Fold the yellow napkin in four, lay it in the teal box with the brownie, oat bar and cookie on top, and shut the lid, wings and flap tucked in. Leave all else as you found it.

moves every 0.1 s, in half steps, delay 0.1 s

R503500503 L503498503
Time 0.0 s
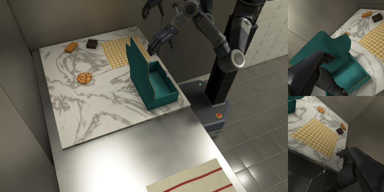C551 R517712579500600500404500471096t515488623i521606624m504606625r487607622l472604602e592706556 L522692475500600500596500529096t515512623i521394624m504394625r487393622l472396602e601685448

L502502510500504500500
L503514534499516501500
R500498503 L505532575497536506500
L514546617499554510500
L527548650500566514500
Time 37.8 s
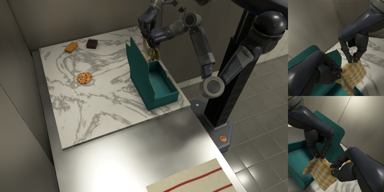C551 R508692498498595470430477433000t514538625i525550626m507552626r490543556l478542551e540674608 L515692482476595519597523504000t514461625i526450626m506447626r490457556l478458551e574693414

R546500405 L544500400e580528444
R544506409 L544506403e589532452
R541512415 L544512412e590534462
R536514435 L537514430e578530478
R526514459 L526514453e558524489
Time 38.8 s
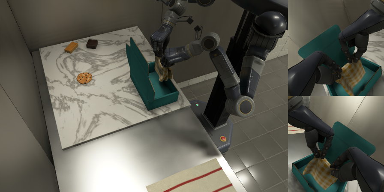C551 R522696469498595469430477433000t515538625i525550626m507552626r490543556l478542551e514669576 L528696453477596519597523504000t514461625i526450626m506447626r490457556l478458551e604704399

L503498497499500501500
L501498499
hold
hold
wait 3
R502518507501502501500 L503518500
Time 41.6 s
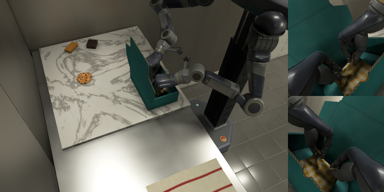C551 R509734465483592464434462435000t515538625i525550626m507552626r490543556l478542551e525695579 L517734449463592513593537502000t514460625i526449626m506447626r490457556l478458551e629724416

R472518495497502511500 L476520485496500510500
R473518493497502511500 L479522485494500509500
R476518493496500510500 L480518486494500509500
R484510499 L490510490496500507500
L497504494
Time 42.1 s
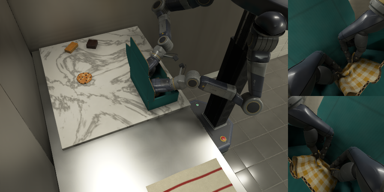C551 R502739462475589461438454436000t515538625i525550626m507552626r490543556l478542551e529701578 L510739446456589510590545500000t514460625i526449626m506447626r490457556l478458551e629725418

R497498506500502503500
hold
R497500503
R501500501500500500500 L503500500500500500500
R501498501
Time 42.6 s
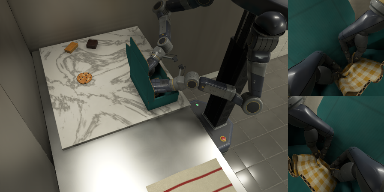C551 R502740462474588460438453437000t515538625i525550626m507552626r490543556l478542551e530702578 L509740446454588509589546500000t514460625i526450626m506447626r490457556l478458551e629725418

hold
L501500499
R501498501 L503498500
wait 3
R501500501
Rt502515495i497493497m499494496r500499501l500500501 Lt502485495i496507497m499507496r500500501l500500501
Rt501505497i500504500m499503498r500498504l501499504 Lt501496498i498498500m500499498r500501502l500500503
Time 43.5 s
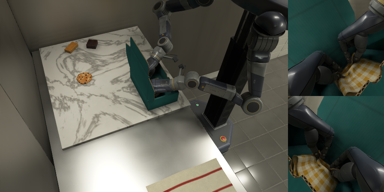C551 R502740462474588460438453437000t515538625i525550626m507552626r490543556l478542551e530702578 L509739446454588509589546500000t514460625i526450626m506447626r490457556l478458551e629726419

Rt500494499i500512500m500511499r500498508l501498506 Lt501508499i498489500m500491499r500502506l501502506
Rt500489500i500513500m500512500r500498508l501498506 Lt501512499i499486499m500489499r500502509l501502507
Rt500488501i499512500m500510501 L501500501t501513500i499486499m500489500
Rt500494500i499506499r500499503l500499503 Lt500507500i500493500m500495500l500501503
R503498500t500497500m500501500 Lt500502500
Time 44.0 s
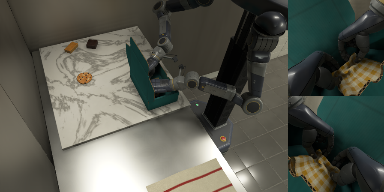C551 R502740462474588460438453437020t515530624i524565626m506565625r490540565l479539558e530702578 L509740446454588509589546500022t515471624i524434625m506435625r490460565l479461559e629726418

Rr500500501 Li500501500
R501490501t500497501i500500501 L503490500
R499474504 L503476497
R500464506t500499500i500499500 L504464496
R504460504t500501500 L507460498499498499500
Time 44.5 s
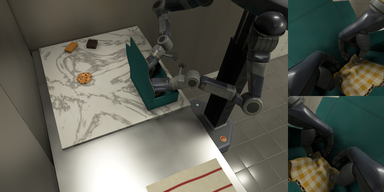C551 R502736463474588460438453437024t515527625i524566626m506566625r490540566l479539560e529701579 L510736446454588509589546500023t515472624i524434625m506434625r490459566l478461560e628725418

R513454507503500497500 L514454503501498496500
R520446514504500493500e473454505 L523448505503500494500
R527436521504500490500e472440509 L533436504504500490500
R531424528505502486500e470426513 L542424502505500486500
R531420531507500482500e473414513 L544420501508500480500
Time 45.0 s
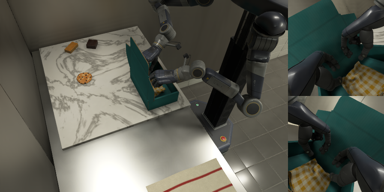C551 R506721466479590463435459436022t515528625i523565625m506565625r490540566l479539560e523690581 L515721446460591511592540502023t515472624i524434625m506434625r490459566l478461560e625722412

R526422531510500479500 L540422497510500479500
R519434527510500479500 L530432495508500480500
R514450520507500484500 L523448497507502484500e461450459
R509470511504500490500 L516470498504502490500
R506488506 L507488498501500496500
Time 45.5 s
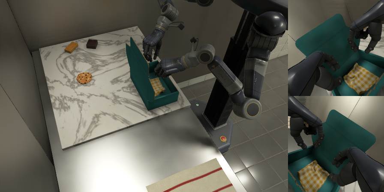C551 R512704473494595469430474434022t515528625i523565625m506565625r490540566l479539560e518669584 L524704445475595518597524504023t515472624i524434625m506434625r490459566l478461560e614709399

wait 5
R501500501 L501500501
hold
R501500501 L501500501
hold
hold
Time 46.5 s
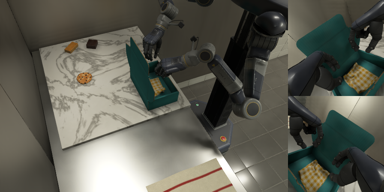C551 R512704474496595470429476433022t515528625i523565625m506565625r490540566l479539560e518668585 L525704445477596518597523504023t515472624i524434625m506434625r490459566l478461560e612707398

R497502511500508500500t500495500i500505500m500505500 L510500493504496501500
R490506524501516501500t500487500i500514500m500513500e506504508 L520498483510490501500
R485510536503526500500t500479500i500521500m500521500e506506511 L528498474514484503500
R479514544503532500500t500482500i500518500m500518500e509512511 L535500467517482503500
R475516548503536500500e509516514 L538502461520480503500
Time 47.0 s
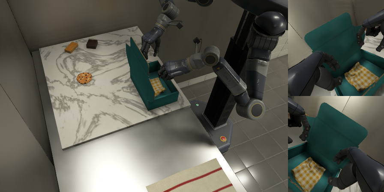C551 R509706480491596472420476444054t515512625i524582625m507582626r490540566l479539560e520669586 L529704441473593524596524514023t515472624i524434625m506434625r490459566l478461560e618711400

R472516551503536500500e510514510 L539500460521478504500
R470516551503536500500e509510511 L539500463521478504500
R467516551503536500500e507508507 L539500463520478503500
R461518551504536501500e506508506 L539500460520478503500
R457518553506536500500e506508506 L541500461521478504500
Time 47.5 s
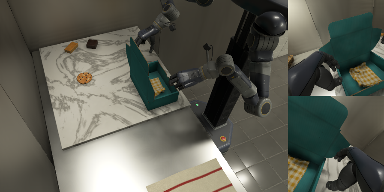C551 R500710494483596478406477474068t515505625i524588625m507589625r490540566l479539560e523672590 L539704431464586535590522539023t515472624i524434625m506434625r490459566l478461560e634721411

R453518554504536499500e507508507 L541502461520478505500
R448518556504536499500e506506506 L539502463518480504500
R439518560504536499500e507504507 L539502463520480503500
R430520560504536499500e506504506 L541502461523478503500
R423522562506534497500e503502503 L541500461521478504500
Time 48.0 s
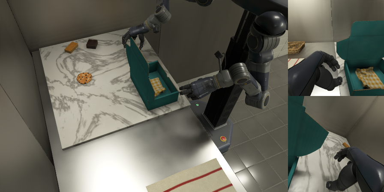C551 R484716510479597489402479507068t515505625i524588625m507589625r490540566l479539560e525674593 L549704420452577543579515560023t515472624i524434625m506434625r490459566l478461560e642728429

R419520560504530496500 L541500461520478503500
R414518556504526496500 L539502463520478503500e484514543
R413518555504522496500e493496493 L539502463521478504500e475514540
R410518555506518494500e490492490 L539502463521480504500e478508531
R413518555506516494500e487494485 L541502461520480503500e483504523
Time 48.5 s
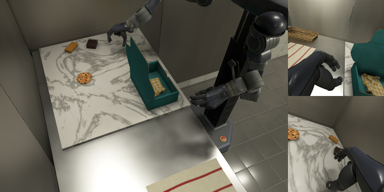C551 R460722527482598498406483531068t515505625i524588625m507589625r490540566l479539560e525675593 L559704409440565546563504577023t515472624i524434625m506434625r490459566l478461560e639733442

R420520559506516494500e488496483 L539502466520480503500e486502514
R430520560506516494500e488498483 L536502468517482503500e489502509
R450516552504514496500e491500486 L527500476513486501500e493502502
R471510539504510499500 L520500483510490501500
R489504520503506500500
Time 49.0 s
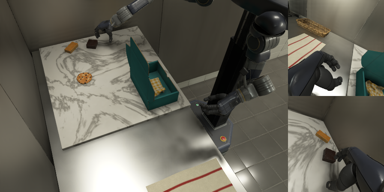C551 R441728542489599505411487544068t515505625i524588625m507589625r490540566l479539560e522674589 L567704401431557545550493586023t515472624i524434625m506434625r490459566l478461560e635733447

R500500506 L506500497
hold
hold
hold
hold
B503498505
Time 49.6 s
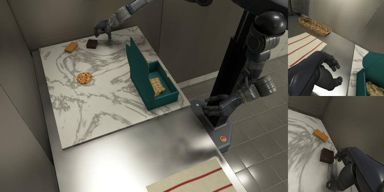C551 R441728544489599506412487545068t515505625i524588625m507589625r490540566l479539560e522674589 L568704400430556545549491587023t515472624i524434625m506434625r490459566l478461560e635733447

B511493519
L500500500500498500500 B520487536
B525484545
B524485541
B516490527
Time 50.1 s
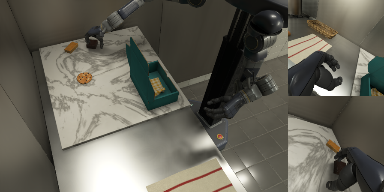C551 R427728524488599505407487535068t515505625i524588625m507589625r490540566l479539560e506674580 L570704396425556536538491592023t515472624i524434625m506434625r490459566l478461560e632734449

hold
hold
hold
hold
hold
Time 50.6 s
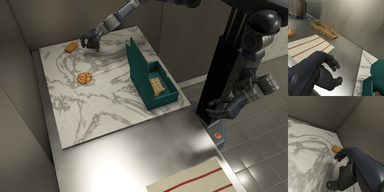C551 R426727519487599504406486532068t515505625i524588625m507589625r490540566l479539560e499674575 L572703395424556534535492593023t515472624i524434625m506434625r490459566l478461560e630734451

hold
hold
hold
hold
hold
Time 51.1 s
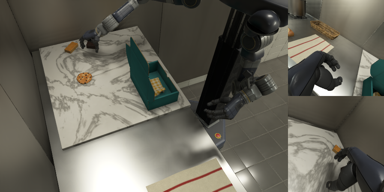C551 R424728519488599504406487532068t515505625i524588625m507589625r490540566l479539560e498674575 L570704395424556534536491593023t515472624i524434625m506434625r490459566l478461560e630734450

R480500509500502500500
R456502519499504499500
R438502532499506499500
R424502543500508500500e490492476
R417500551500508500500
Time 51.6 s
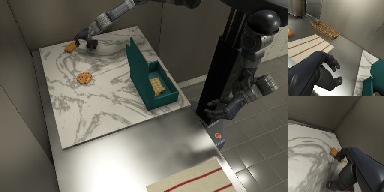C551 R413729524489599504407488535068t515505625i524588625m507589625r490540566l479539560e497674572 L570704395424556534536491593023t515472624i524434625m506434625r490459566l478461560e630734450

R416498552500508503500
R421500549500508503500
R428504545501508501500
R454516530
R482528513
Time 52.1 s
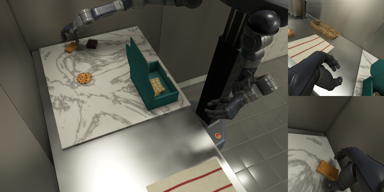C551 R392730537490599505410488542068t515505625i524588625m507589625r490540566l479539560e493673559 L570704395424556534536492593023t515472624i524434625m506434625r490459566l478461560e630734450

R497522506
hold
hold
hold
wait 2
R503498497
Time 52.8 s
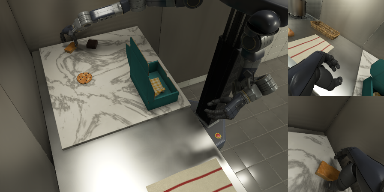C551 R390734538489599506410488542068t515505625i524588625m507589625r490540566l479539560e493675555 L570704395424556534536491593023t515472624i524434625m506434625r490459566l478461560e630734450

R503496497
hold
hold
hold
R507506501499504501500
R509516503499508501500
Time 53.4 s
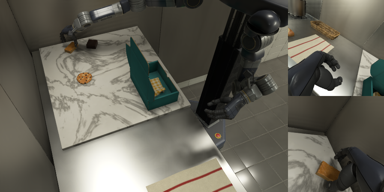C551 R390734538489599506410488542068t515505625i524588625m507589625r490540566l479539560e493675555 L570704395424556534536491593023t515472624i524434625m506434625r490459566l478461560e630734450

R507522501500508500500
R506524500
R504524501
R503520500
R503510500
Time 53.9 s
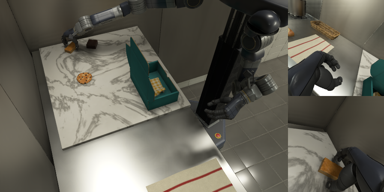C551 R391740538489599506412487546068t515505625i524588625m507589625r490540566l479539560e493678552 L570704395424556534536491593023t515472624i524434625m506434625r490459566l478461560e630734450

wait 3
Rt500501499
hold
R504500501
hold
hold
